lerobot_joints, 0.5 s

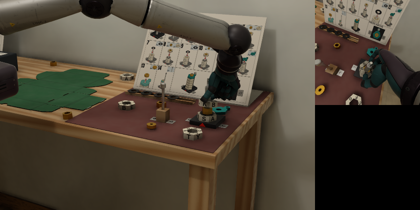R joints 75 78 31 35 4 74 -55, 420 -521 62, -13 40 -91, 98 -6 -16, 28, tips 16 18 107, 16 76 108, 6 45 63, -10 43 56, -21 42 51. Torso joints 745. Base. Camera -751 -866 465, 87 37 -32, 39 -92 1
{"j1.pos": 74.9, "j2.pos": 78.2, "j3.pos": 31.4, "j4.pos": 34.6, "j5.pos": 3.8, "j6.pos": 73.7, "j7.pos": -54.7, "grip.pos": 29, "thumb_x.pos": 16.2, "thumb_y.pos": 17.8, "thumb_z.pos": 107.2, "index_x.pos": 16.1, "index_y.pos": 76.0, "index_z.pos": 107.9, "middle_x.pos": 6.4, "middle_y.pos": 44.9, "middle_z.pos": 62.8, "ring_x.pos": -9.8, "ring_y.pos": 43.3, "ring_z.pos": 56.2, "little_x.pos": -21.5, "little_y.pos": 41.9, "little_z.pos": 51.0, "t1.pos": 745.4, "forward.pos": 0.0, "left.pos": 0.0, "turn_left.pos": 0.0}

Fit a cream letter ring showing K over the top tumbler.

{"j1.pos": 74.4, "j2.pos": 79.6, "j3.pos": 31.2, "j4.pos": 32.2, "j5.pos": 3.7, "j6.pos": 75.7, "j7.pos": -54.6, "grip.pos": 13, "thumb_x.pos": 16.5, "thumb_y.pos": 25.9, "thumb_z.pos": 105.2, "index_x.pos": 17.3, "index_y.pos": 66.7, "index_z.pos": 104.9, "middle_x.pos": 6.4, "middle_y.pos": 45.5, "middle_z.pos": 63.1, "ring_x.pos": -9.9, "ring_y.pos": 43.1, "ring_z.pos": 56.3, "little_x.pos": -21.1, "little_y.pos": 41.9, "little_z.pos": 50.9, "t1.pos": 745.4, "forward.pos": 0.1, "left.pos": 0.2, "turn_left.pos": 0.0}
